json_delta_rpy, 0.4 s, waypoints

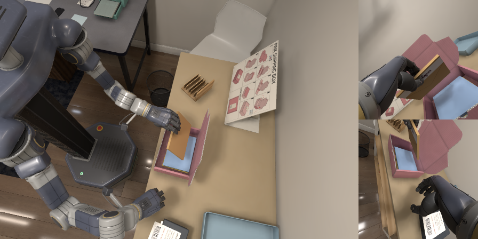R 498 -278 916, 0 0 -100, 68 73 0, 42, tips 15 19 124, 21 75 125, 4 76 125, -13 75 122, -28 78 110. L 537 6 974, 65 -6 -76, -73 23 -64, 4, tips 16 -38 124, 21 -59 125, 4 -56 125, -12 -53 121, -28 -55 109. Base. Camera 563 -302 1753, -2 42 -91, 98 19 7

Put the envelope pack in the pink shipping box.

{"right": {"position": {"x": 0.1, "y": 0.0, "z": -0.2}, "thumb": {"thumb_x": 0.1, "thumb_y": -0.3, "thumb_z": 0.6}, "index": {"index_x": -0.2, "index_y": 0.4, "index_z": 0.2}, "middle": {"middle_x": 0.0, "middle_y": -0.2, "middle_z": 0.0}, "ring": {"ring_x": 0.0, "ring_y": -0.1, "ring_z": 0.0}, "little": {"little_x": 0.4, "little_y": 0.6, "little_z": 0.0}}, "left": {"position": {"x": 2.2, "y": -30.8, "z": -4.2}, "rotation": {"roll": -1.3, "pitch": -4.2, "yaw": 3.5}, "grip": 0.00, "thumb": {"thumb_x": -0.6, "thumb_y": -18.1, "thumb_z": -7.0}, "index": {"index_x": -0.5, "index_y": 11.0, "index_z": -4.0}, "middle": {"middle_x": 0.5, "middle_y": 5.8, "middle_z": -2.8}, "ring": {"ring_x": -0.1, "ring_y": 2.8, "ring_z": -1.1}}, "base": {"forward": 0.1, "left": 0.0, "turn_left": 0.0}}
